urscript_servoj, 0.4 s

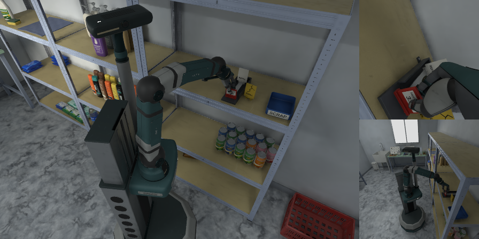R joints -49 -1 104 34 -33, 405 385 53, 36 -9 -93, 26 96 0, 0, tips 15 37 124, 21 53 125, 4 51 126. Torso joints 504. Base. Camera 270 -601 768, -10 72 -69, 99 12 -2
servoj([-0.8500, -0.0121, 1.8156, 0.6009, -0.5805])
rq_move(254)
set_thumb([0.015, 0.037, 0.124])
set_index([0.021, 0.053, 0.125])
set_middle([0.004, 0.051, 0.126])
set_torso([0.504])
set_base([0.000, 0.000, 0.0000])

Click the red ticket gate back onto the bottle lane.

servoj([-0.8444, -0.0069, 1.8146, 0.5983, -0.5796])
rq_move(255)
set_thumb([0.015, 0.053, 0.118])
set_index([0.020, 0.043, 0.121])
set_middle([0.005, 0.044, 0.122])
set_base([0.000, 0.000, -0.0002])
